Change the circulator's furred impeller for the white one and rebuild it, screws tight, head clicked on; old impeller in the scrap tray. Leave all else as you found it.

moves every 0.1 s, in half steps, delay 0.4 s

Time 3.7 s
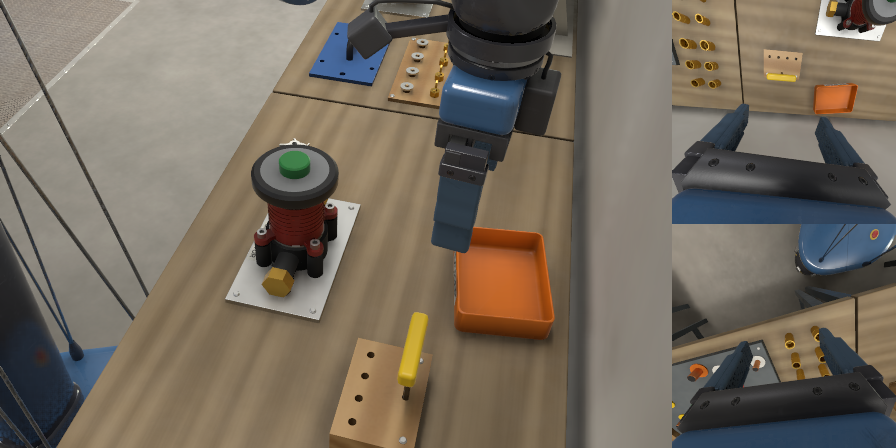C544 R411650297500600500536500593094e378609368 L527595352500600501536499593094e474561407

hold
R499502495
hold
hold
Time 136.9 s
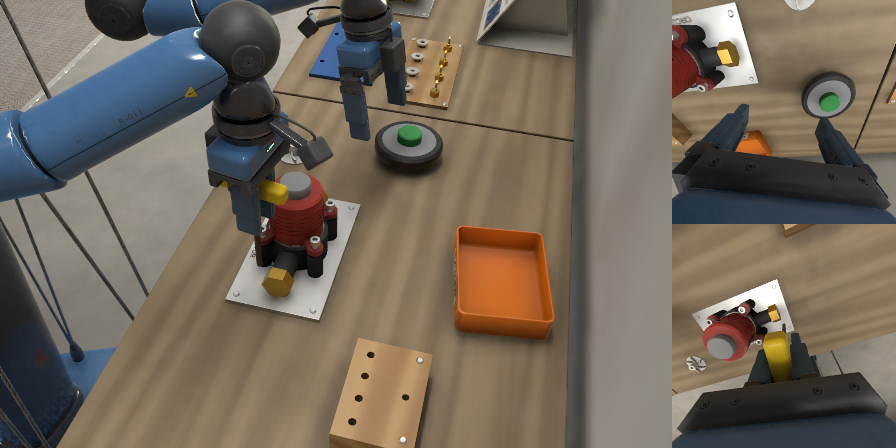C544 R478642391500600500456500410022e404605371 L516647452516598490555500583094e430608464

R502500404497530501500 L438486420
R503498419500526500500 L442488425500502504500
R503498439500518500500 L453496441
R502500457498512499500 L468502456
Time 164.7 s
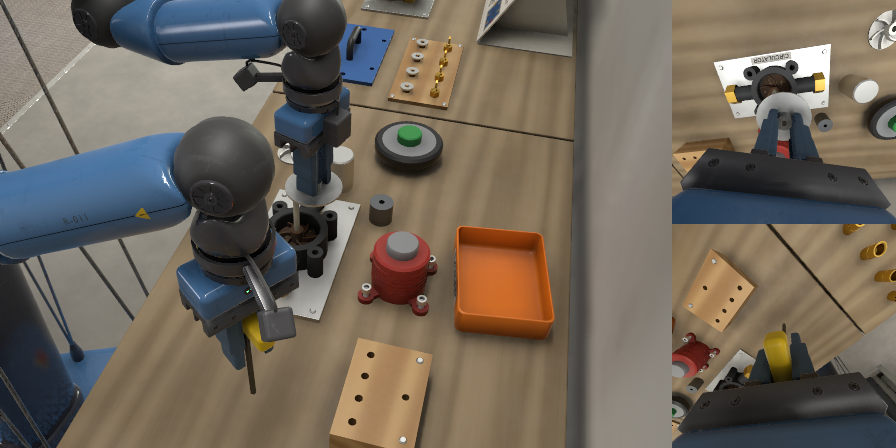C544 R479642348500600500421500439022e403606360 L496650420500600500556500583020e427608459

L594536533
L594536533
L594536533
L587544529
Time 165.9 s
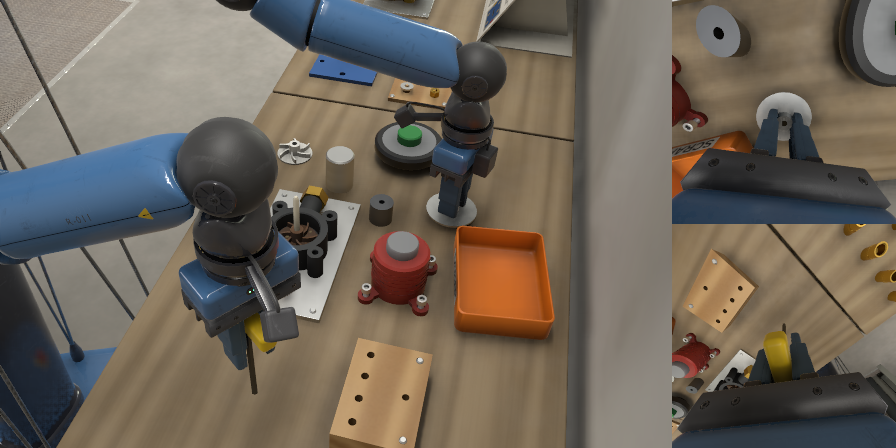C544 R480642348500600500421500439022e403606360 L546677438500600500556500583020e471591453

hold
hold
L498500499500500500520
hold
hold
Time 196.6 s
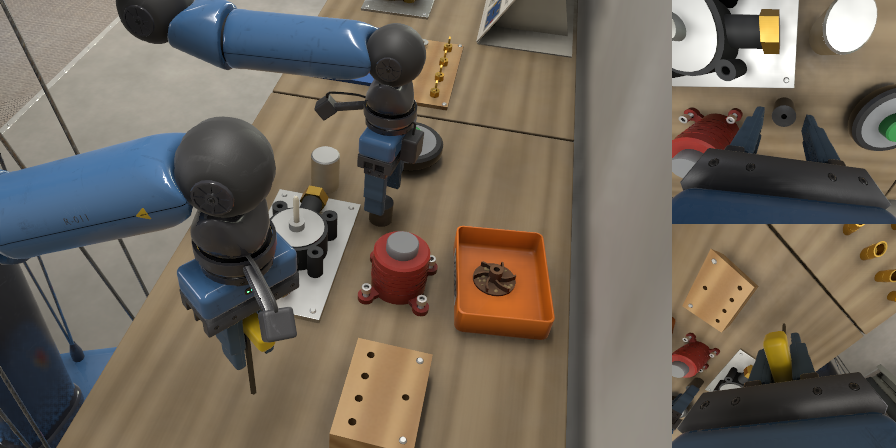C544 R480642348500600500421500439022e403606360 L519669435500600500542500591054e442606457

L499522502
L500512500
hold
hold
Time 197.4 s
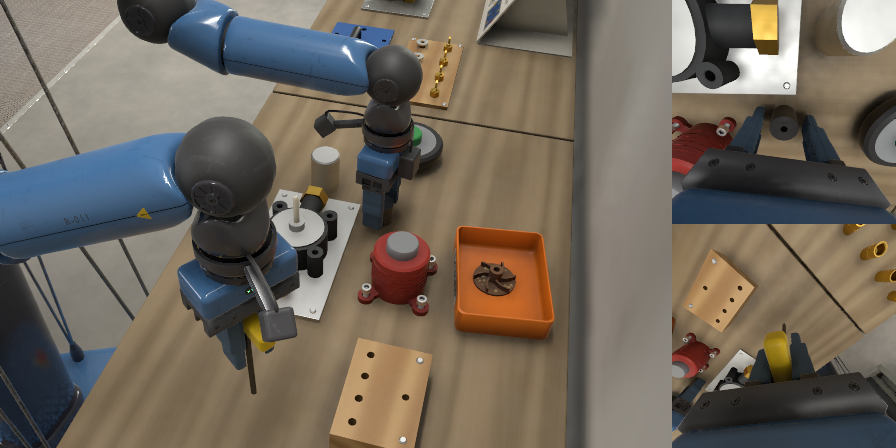C544 R480642348500600500421500439022e403606360 L518676435500600500542500591054e443605457

hold
L500500500500500500460
hold
hold
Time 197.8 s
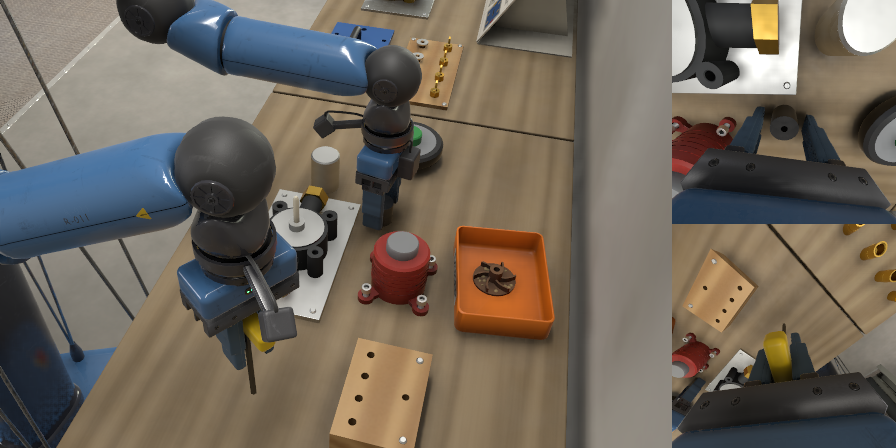C544 R480642348500600500421500439022e403606360 L519676435500600500542500591047e443605457

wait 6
L500488500
L498474499
L491452495
L480434491500502500500
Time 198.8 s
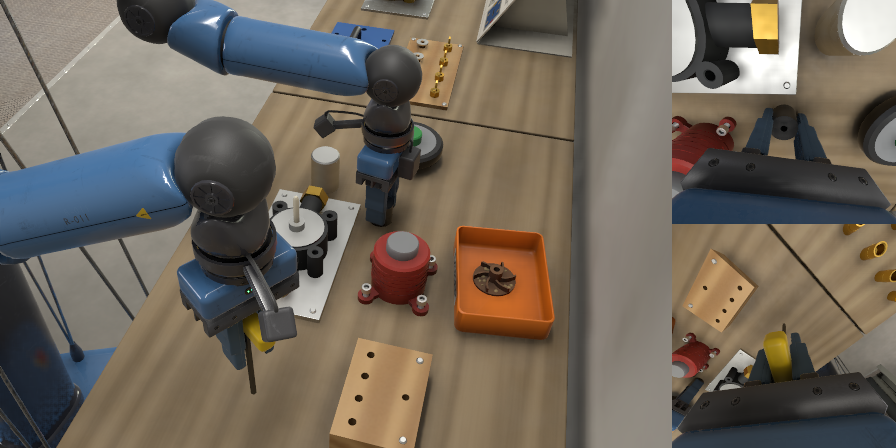C544 R480642348500600500421500439022e403606360 L519676435500600500542500591032e443605457

L459426479500506500500
L441430466500508500500
L429440459500510500500
L424450456499512502500
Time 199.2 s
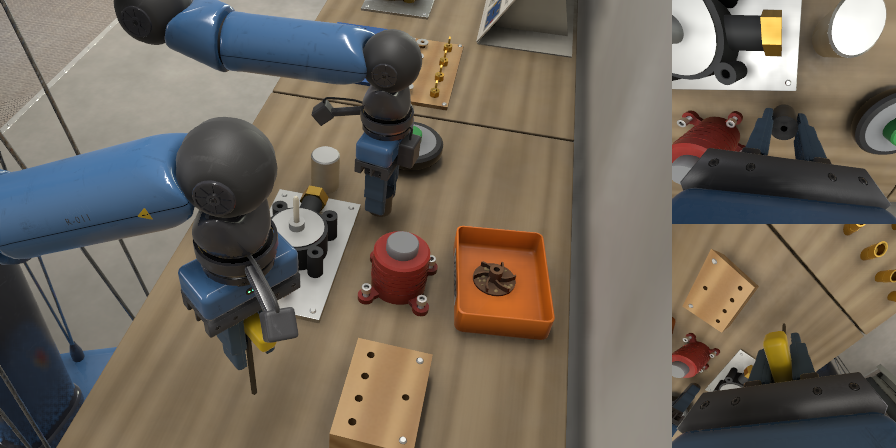C544 R480642348500600500421500439022e403606360 L518668434500600500543500590032e441606457

L424458456499510502500
L429464459499510502500
L440476468499508502500
L456488477500506500500
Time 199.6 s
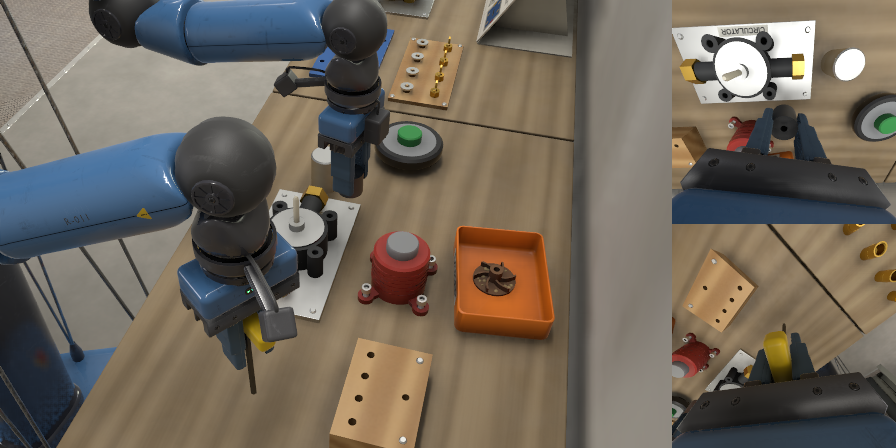C544 R480642348500600500421500439022e403606360 L504654426501600500549500587032e433608458

L476498486500504500500
L490504494
hold
hold
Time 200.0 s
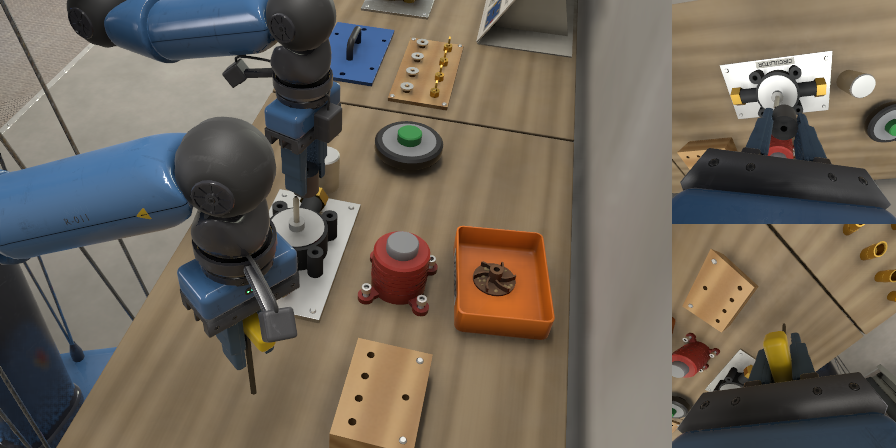C544 R480642348500600500421500439022e403606360 L490648418500600500554500584032e425609460

hold
hold
L500510500
L500522500
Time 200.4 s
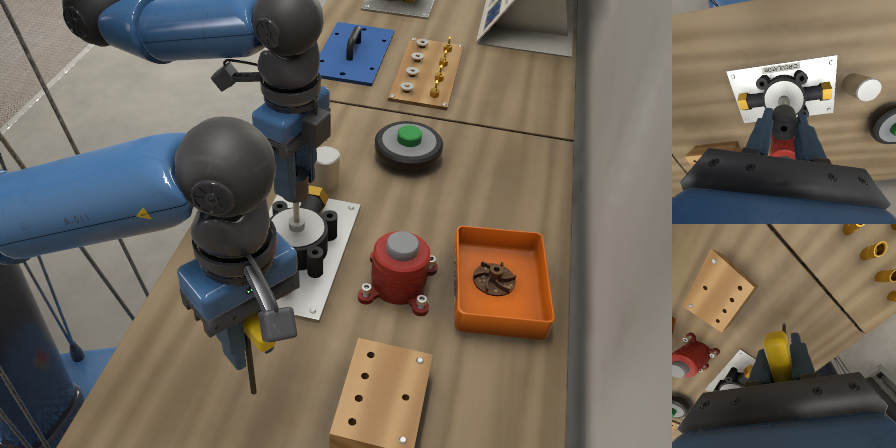C544 R480642348500600500421500439022e403606360 L488648417500600500555500583032e424609461

L500536500
L500546500
L500540500
L500526500
L500516500
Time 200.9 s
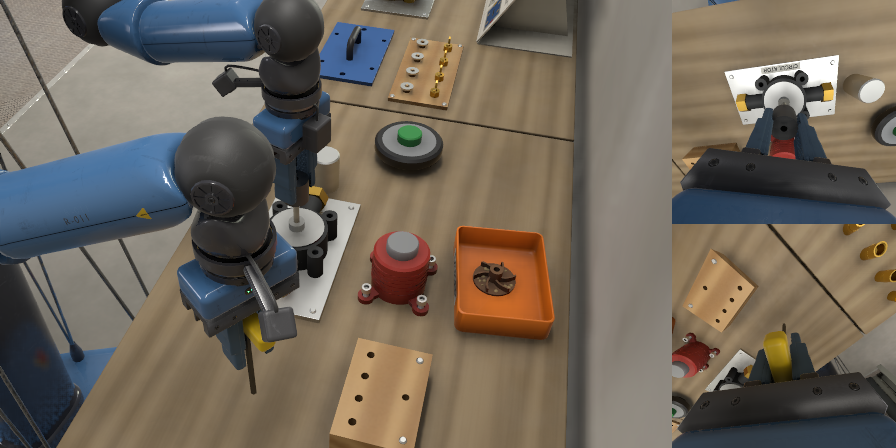C544 R480642348500600500421500439022e403606360 L488651417500600500555500583032e423609461

L500510500
hold
L500502500
hold
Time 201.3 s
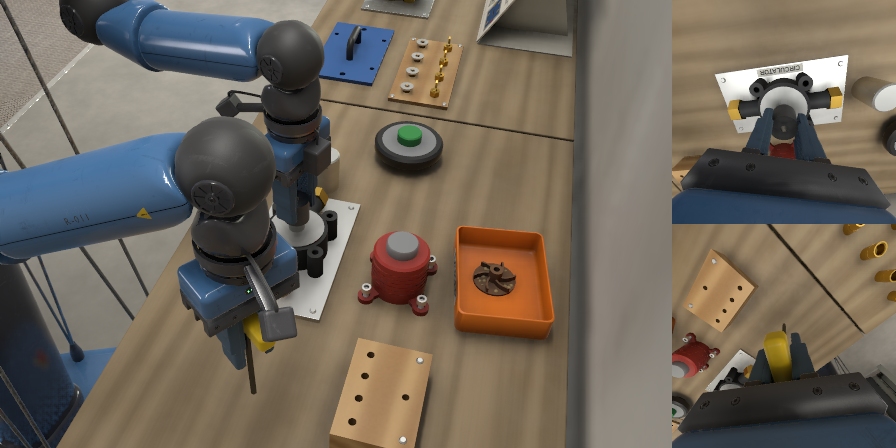C544 R480642348500600500421500439022e403606360 L488659417500600500555500583032e422609462

hold
L500504500500500500522
hold
hold
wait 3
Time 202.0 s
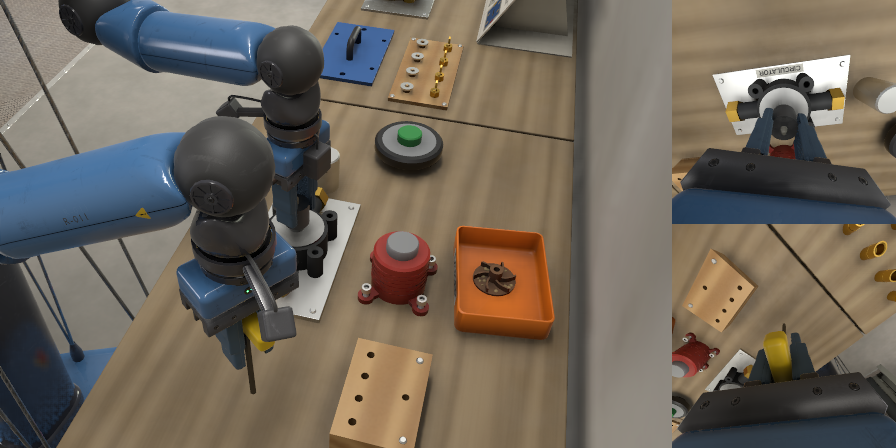C544 R479642348500600500421500439022e403606360 L488660417500600500555500583032e422609462

L500492500
L500480500
L500464500
L500448500
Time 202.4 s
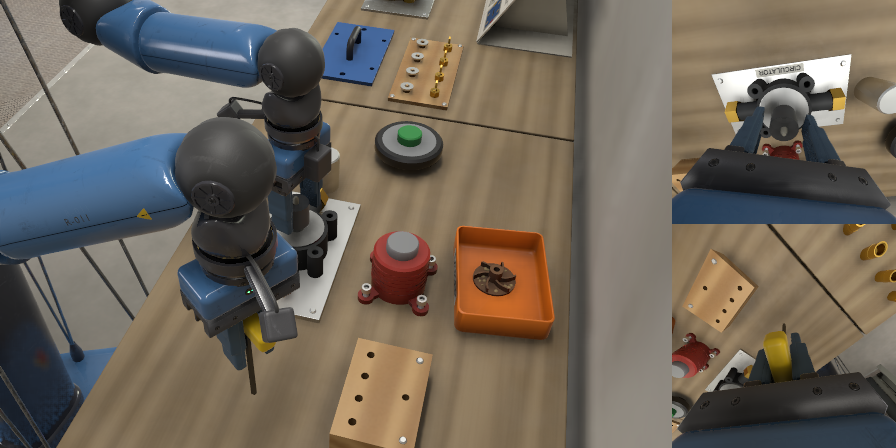C544 R480642348500600500421500439022e403606360 L488661417500600500555500583054e422609462

L503450506
L508466518
L516486540500500500510
L526508563498500499500
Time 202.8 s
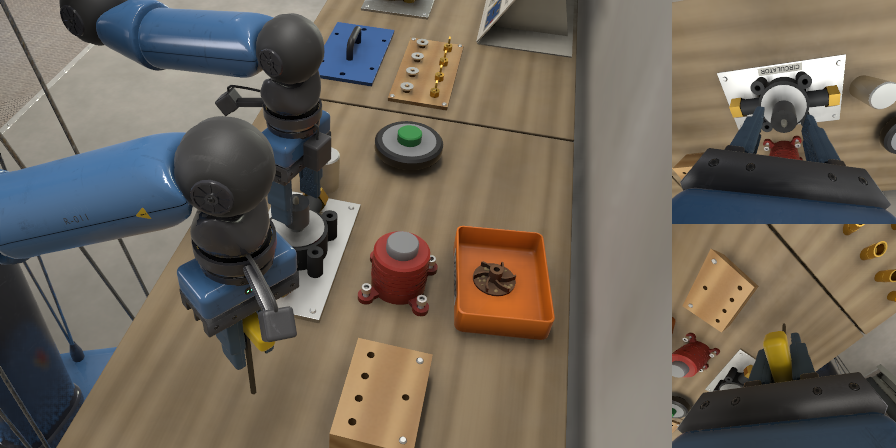C544 R480642348500600500421500439022e403606360 L488655417500600500555500583054e423609462

L532522581498500496500
L536528590
L537530593499500497500
L538532591499500495500
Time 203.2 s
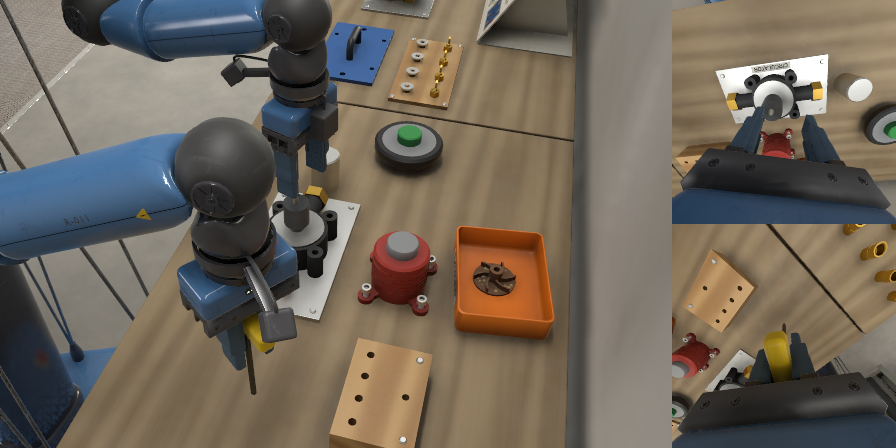C544 R480642348500600500421500439022e403606360 L490649422500600500555500583054e423609462

L534530577
L524528558
L514522536501500498500
L506516517
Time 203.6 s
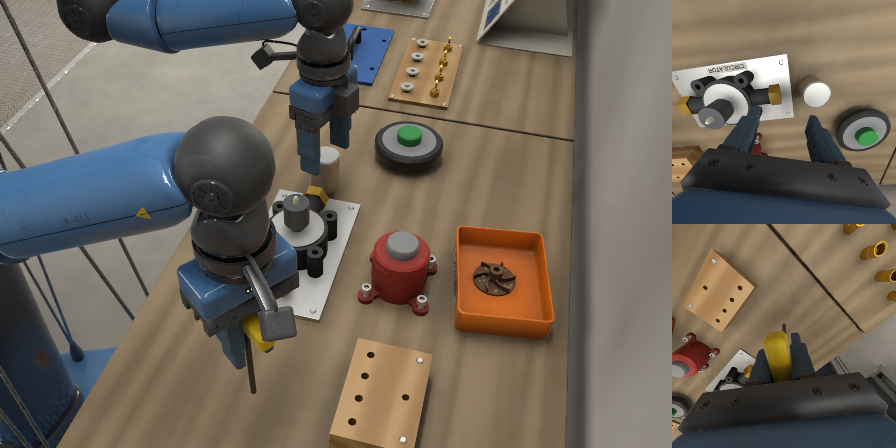C544 R480642348500600500421500439022e403606360 L499656443503600497555501583064e421609464

L502508504
L502502501
L500500500
hold
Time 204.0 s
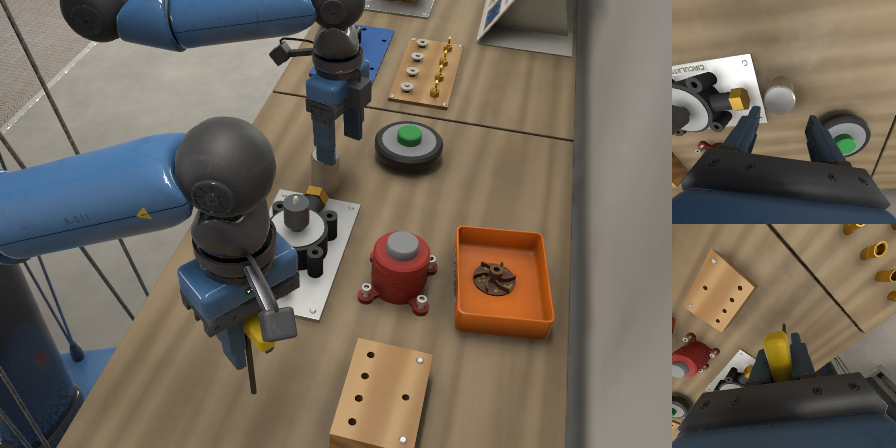C544 R480642348500600500421500439022e403606360 L503661454504600497555501583064e422609464

hold
L497500501500504500500
L496498500500508500500
L496496500500512500500
L493496500500518500500
L488496500500526500500
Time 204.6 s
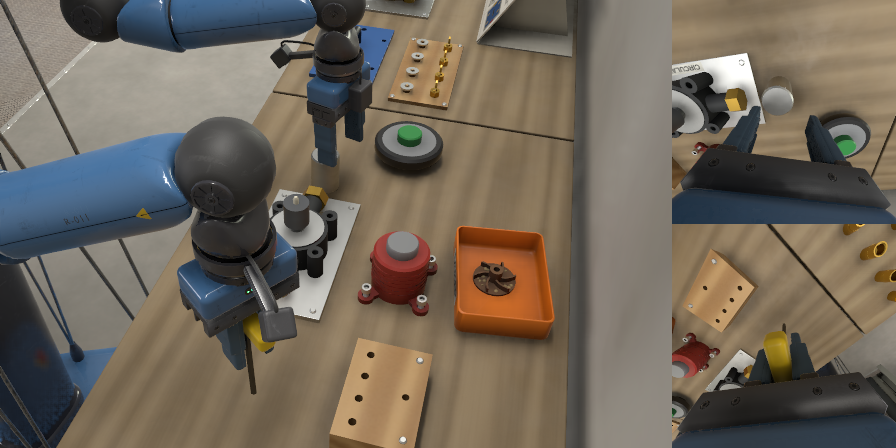C544 R480642348500600500421500439022e403606360 L504662454504600497555500583064e422609464

L488494500500532500500
L488494500500532500500
L487496499500532500500
L487498499500530500500
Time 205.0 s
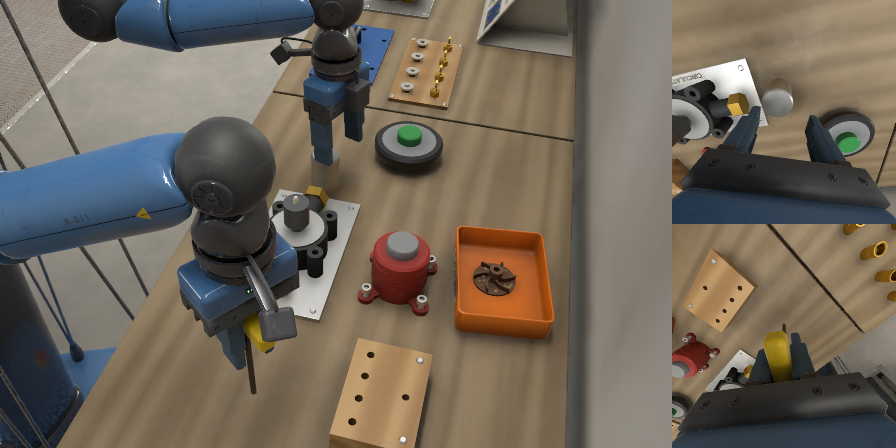C544 R480642348500600500421500439022e403606360 L503662454504600497563500577064e421609464

L488500500500528500500
L493502500500522500500
L496506500500514500500
L496508500500508500500
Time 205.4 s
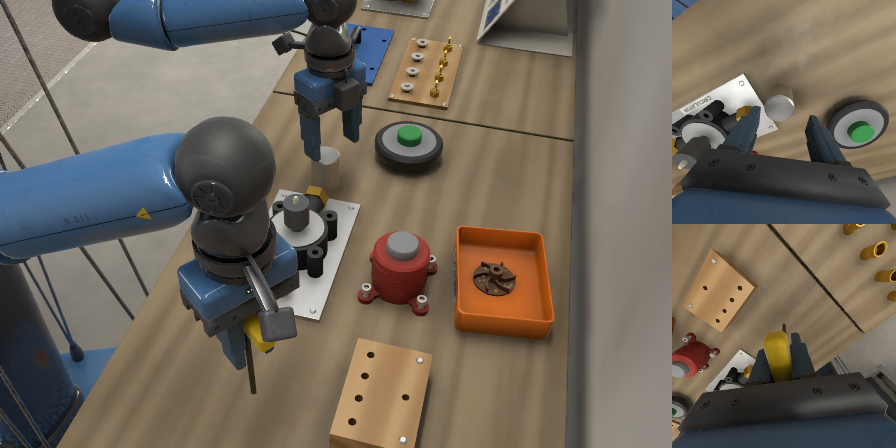C544 R480642348500600500421500439022e403606360 L500661454503600496580500560064e419609464

L497506501
hold
hold
hold
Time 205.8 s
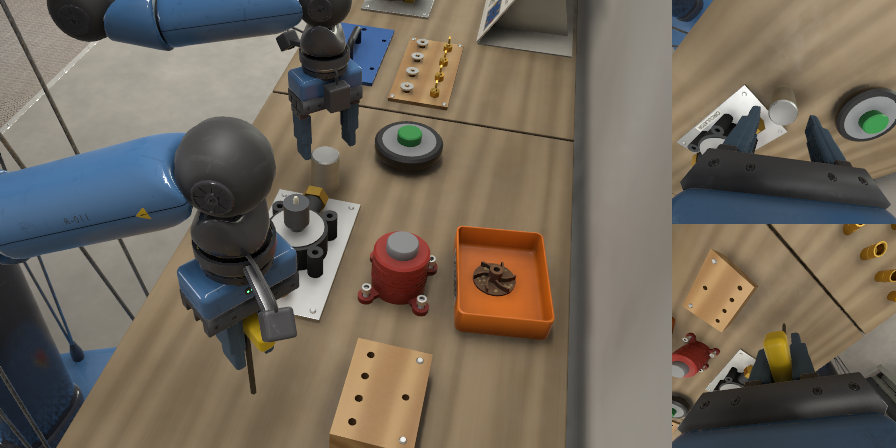C544 R480642348500600500421500439022e403606360 L498661454503600495589500546064e417609464

L500510500
L498520499
L497528501
L499532502
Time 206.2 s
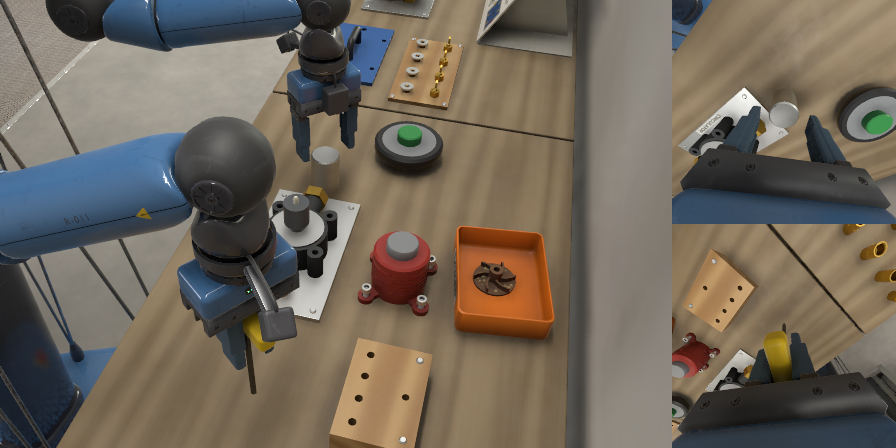C544 R480642348500600500421500439022e403606360 L498662454502600495590500544064e417609464

L500524500
L500512500
L500504500
hold
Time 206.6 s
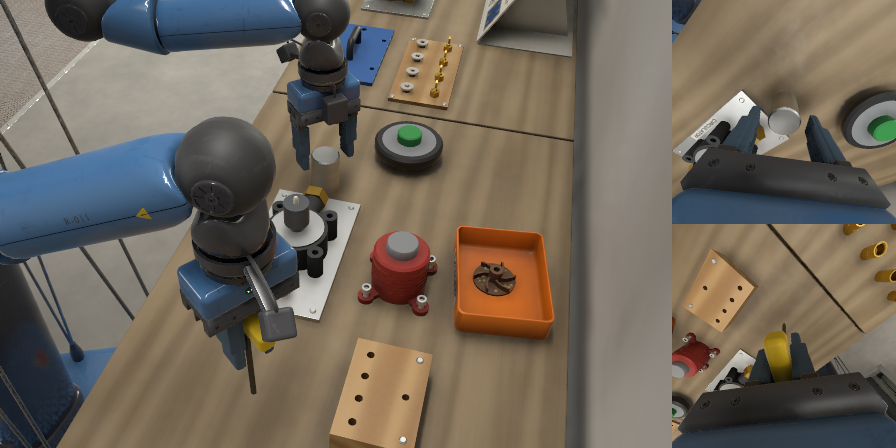C544 R480642348500600500421500439022e403606360 L498667454502600495590500544064e417609465

hold
L500500500500500500460
L500500500500500500460
L500500500500500500460
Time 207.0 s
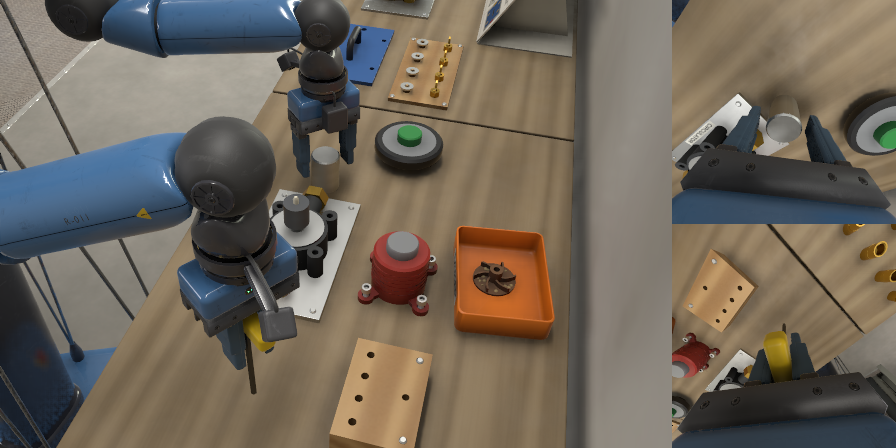C544 R480642348500600500421500439022e403606360 L498670454502600495590500544064e417609464

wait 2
L500500500500500500460
L500500500500500500490
L500500500500500500490
L500500500500500500490
hold
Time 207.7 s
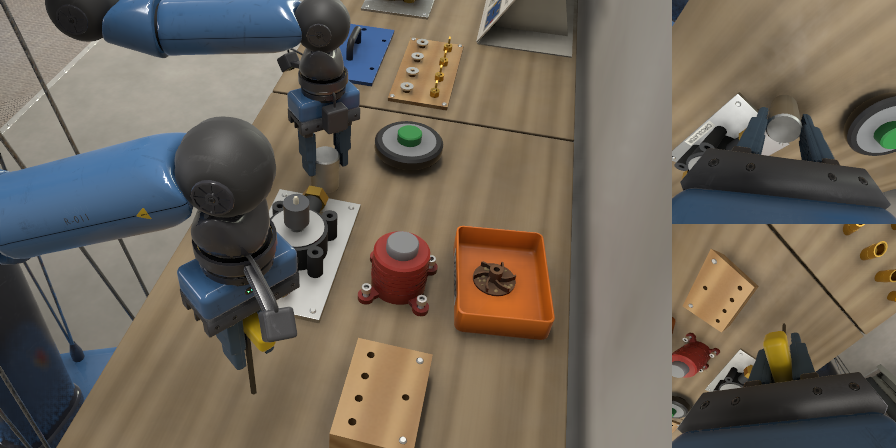C544 R480642348500600500421500439022e403606360 L498670454502600495590500544045e417609465

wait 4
L500488500
L498472499
L495450488
L492432474
L486428453
L482432432
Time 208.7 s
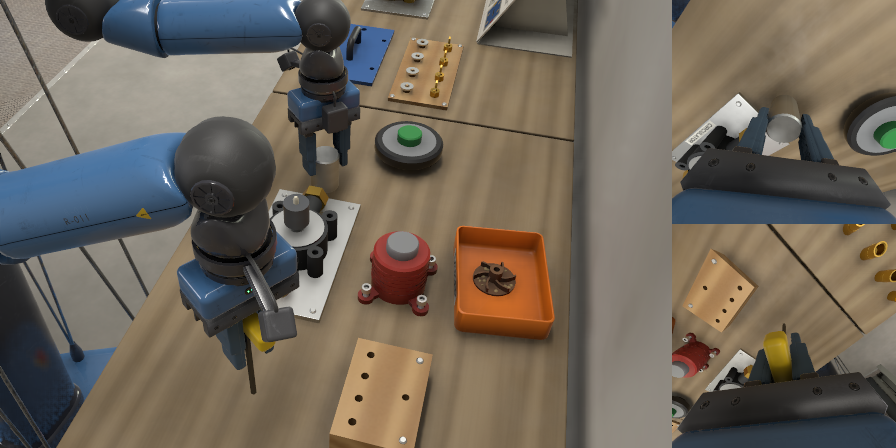C544 R480642348500600500421500439022e403606360 L498669454502600495590500544043e417609464

L479442416
L477452408
L477460408
L478464414
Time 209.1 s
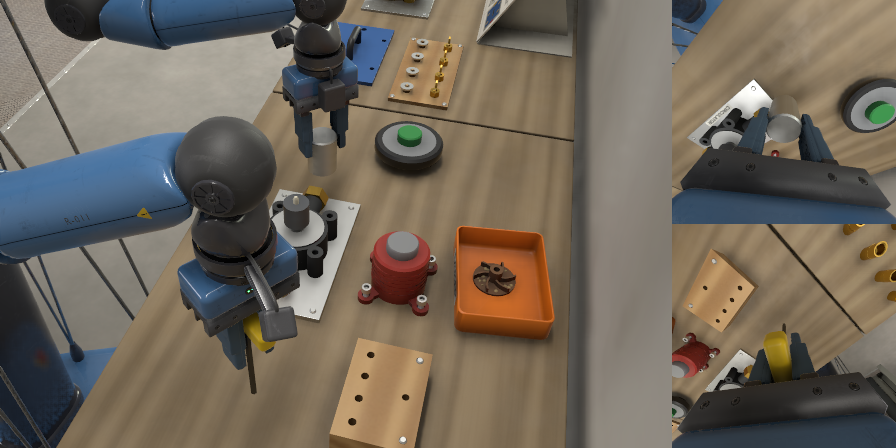C544 R480642348500600500421500439022e403606360 L496656448503600496590500545043e417609465

L481474429
L486488448
L492500470
L498504487
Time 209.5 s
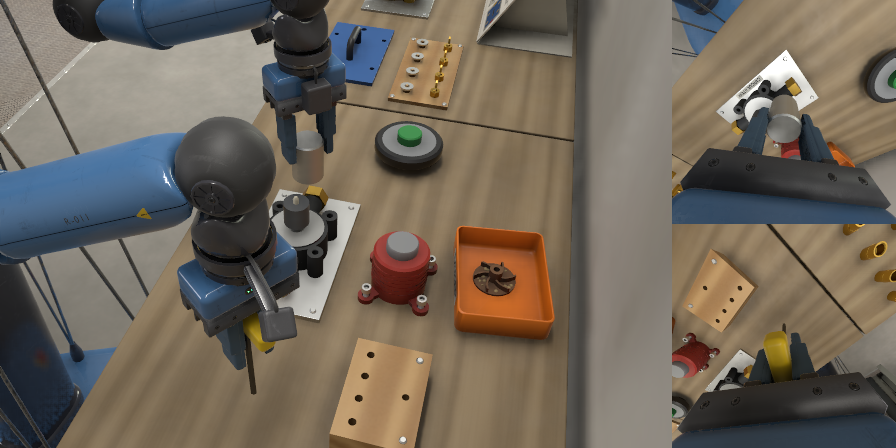C544 R480642348500600500421500439022e403606360 L491645429503600496590499544043e420609464

hold
L500500500
hold
hold
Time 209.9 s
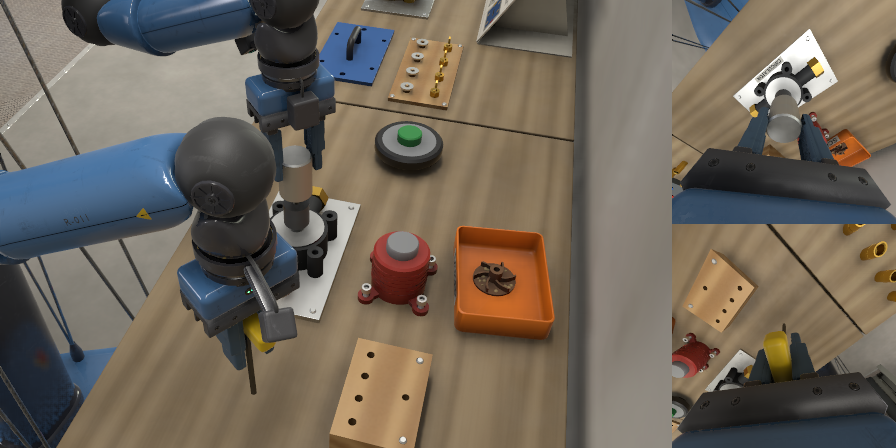C544 R480642348500600500421500439022e403606360 L488642417502600496590500544043e423609461

L498510499
L498526499
L500544500
L499556502
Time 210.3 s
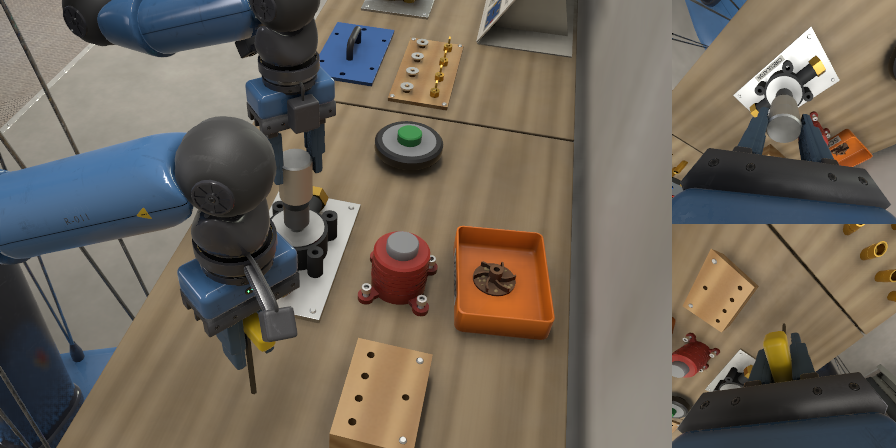C544 R480642348500600500421500439022e403606360 L488642417502600495590500544043e423609461

L499550502
L500534500
L500520500
L500512500
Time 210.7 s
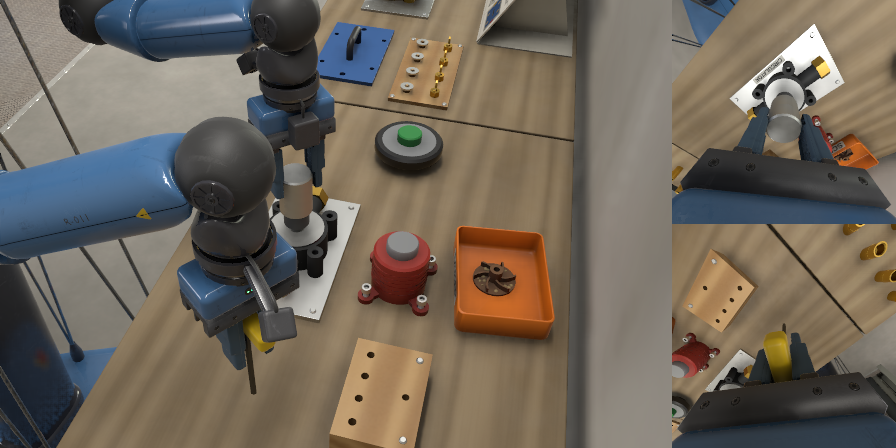C544 R480642348500600500421500439022e403606360 L488650417502600496590500544043e422609462

hold
hold
hold
L500502500500500500521
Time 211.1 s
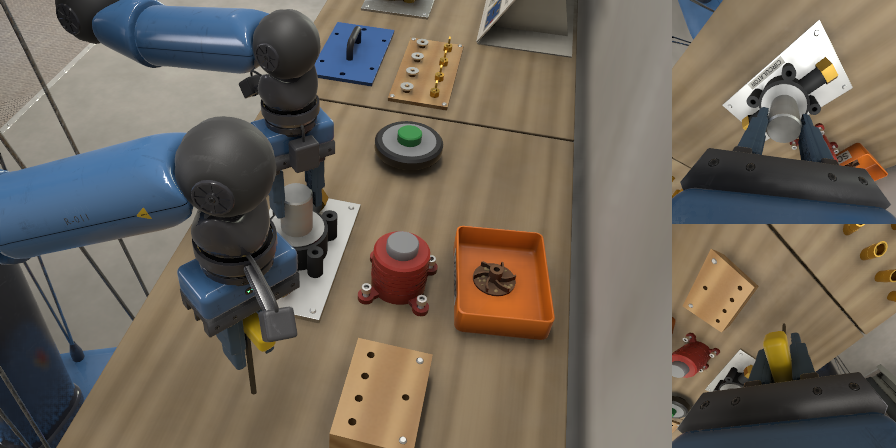C544 R480642348500600500421500439022e403606360 L488657417502600495590500544043e421609463

hold
hold
hold
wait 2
L497494501
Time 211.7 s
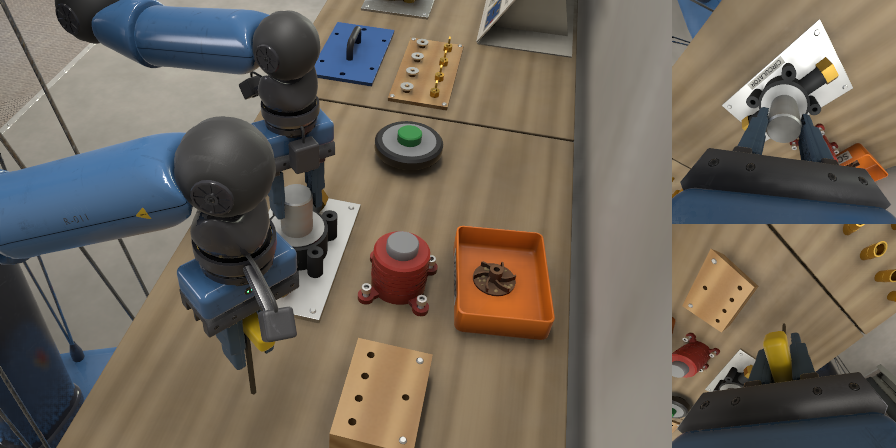C544 R480642348500600500421500439022e403606360 L488657417502600495590500544046e421609463

L497484501
L500470500
L500456500
L505458499498498499500
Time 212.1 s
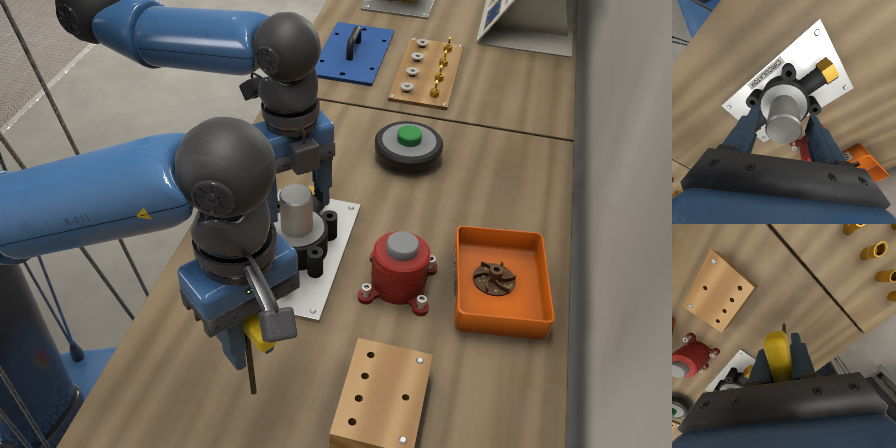C544 R480642348500600500421500439022e403606360 L488658417502600495590500544064e421609463

L516470493498494499500
L529484486498488499530
L543498481498480499500
L559508474497474498500
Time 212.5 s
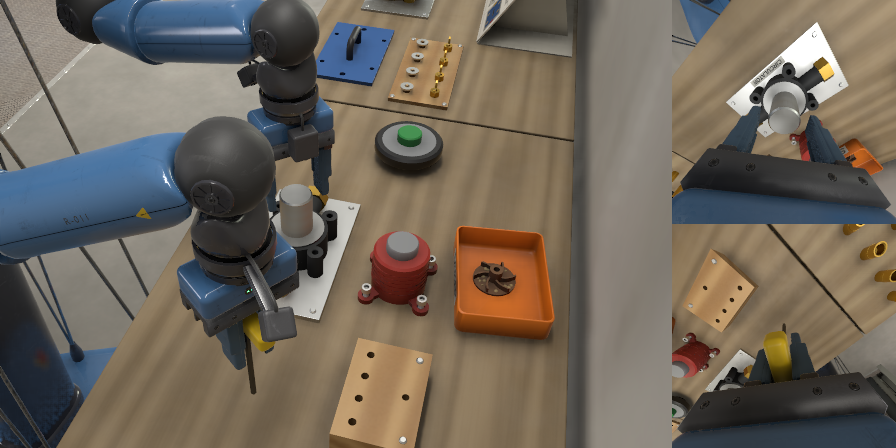C544 R480642348500600500421500439022e403606360 L488651417502600495590500544064e421609463

L571514469495470497500
L576516468493468496500
L577518466494468494500
L573516470496470495500
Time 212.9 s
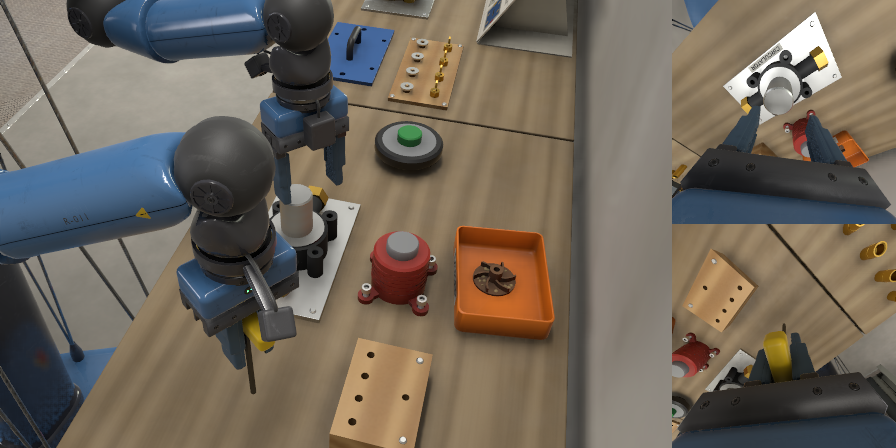C544 R479642348500600500421500439022e403606360 L494647414504600494585500552065e427609459

L563516474496472495500
L549516480496478495500
L534516485498486496500
L521512491499490497500
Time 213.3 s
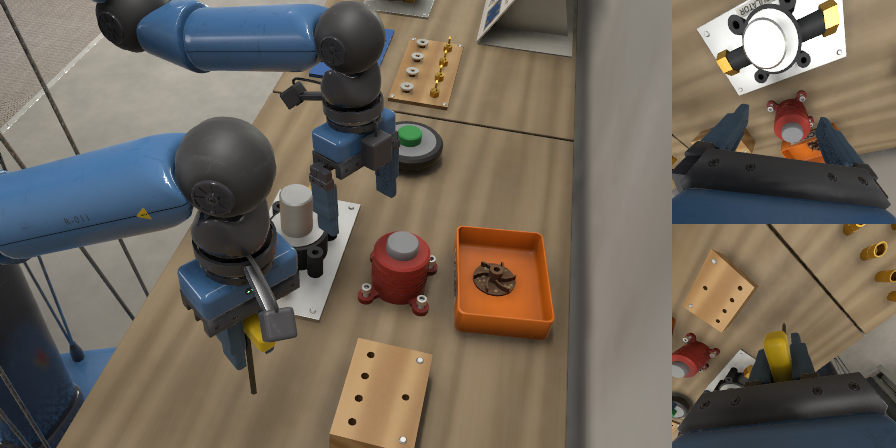C544 R480642348500600500421500439022e403606360 L511651407508599492570500571094e438606453

L509510496
hold
L500502500
hold
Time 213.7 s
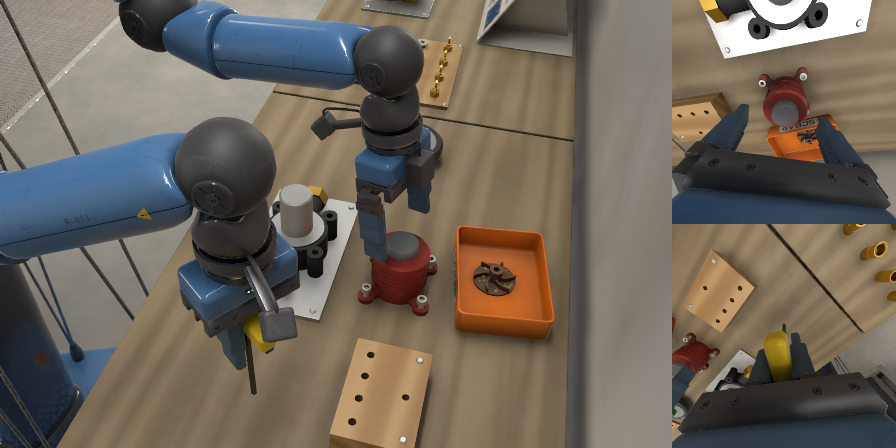C544 R480642348500600500421500439022e403606360 L522655403512599491557501582094e446603448

hold
hold
L498506499
L497516501
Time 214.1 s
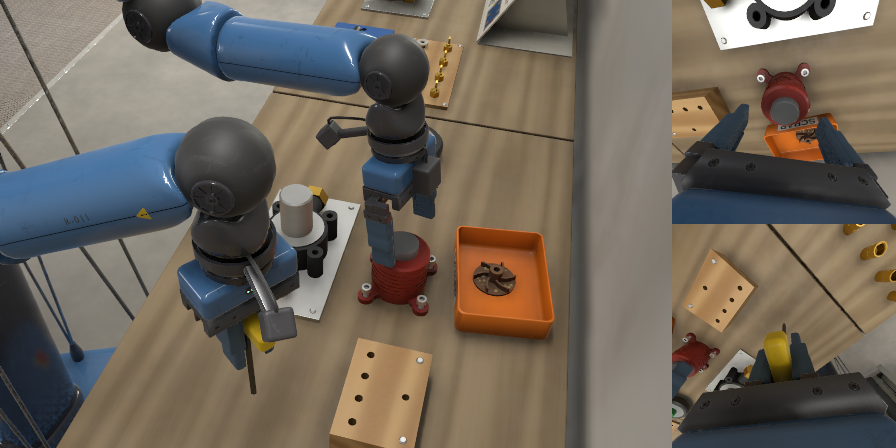C544 R480642348500600500421500439022e403606360 L523657402513599491556500583094e447603448

L499530502
L500540500
L500538500
L500528500
L500518500
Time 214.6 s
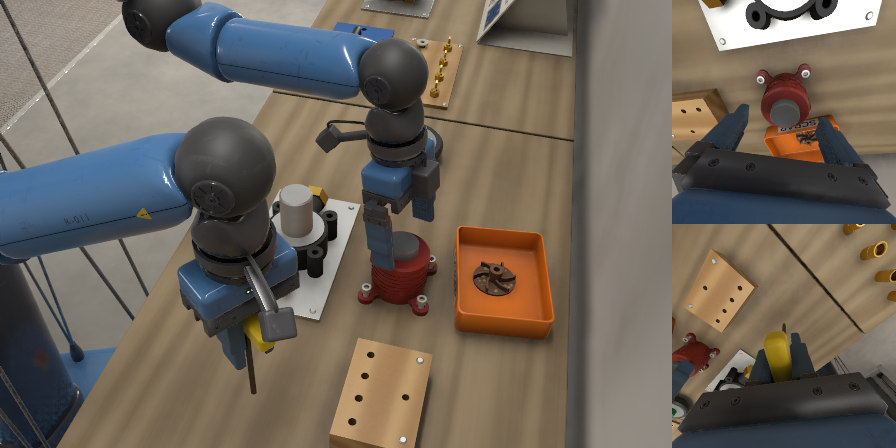C544 R480642348500600500421500439022e403606360 L523658402513599491556500583094e447603448

L500508500
L499504502
hold
hold
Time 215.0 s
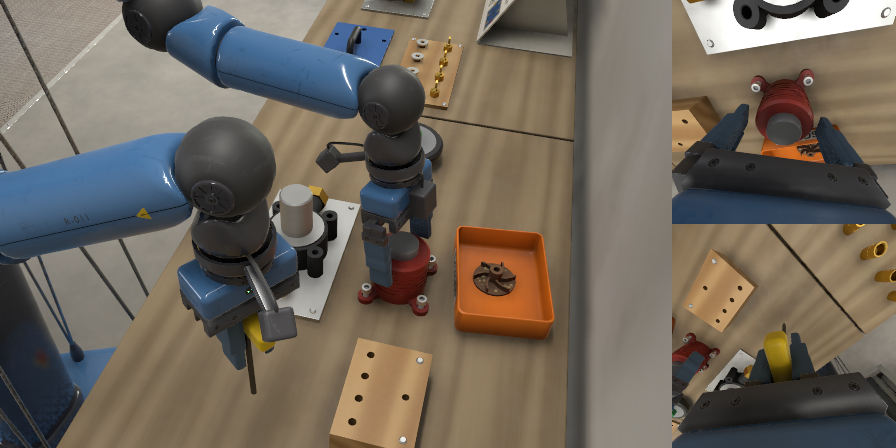C544 R480642348500600500421500439022e403606360 L523666402513599491556500583094e447603448

L500498500500500500460
L500498500500500500460
L500500500500500500460
hold
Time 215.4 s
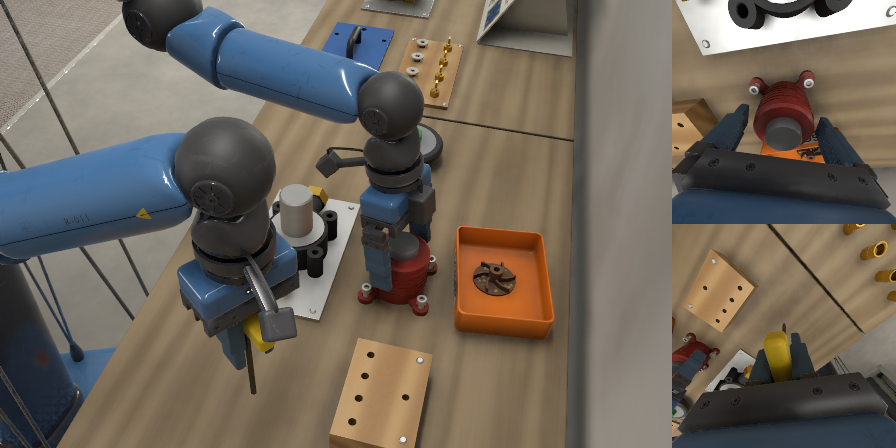C544 R480642348500600500421500439022e403606360 L523668402513599491556500583094e447603448

L500500500500500500460
L500498500500500500490
L500498500500500500490
L500498500500500500490
hold
